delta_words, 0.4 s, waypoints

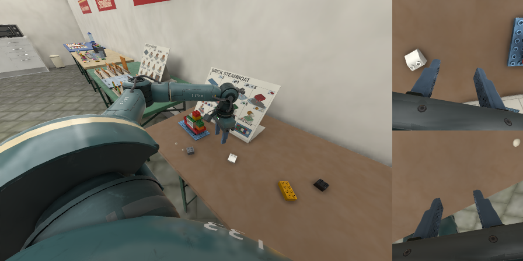R 461 374 -157, 0 100 0, 42 0 -91, 48. L 111 406 440, -1 100 0, -31 -1 95, 53. Base. Head 47 40. Camera 1257, 0 64 77, 100 0 0

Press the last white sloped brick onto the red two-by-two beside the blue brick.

R right 0 L right 38 down 18 near 46 ccw 36 tipright 1 B500500500
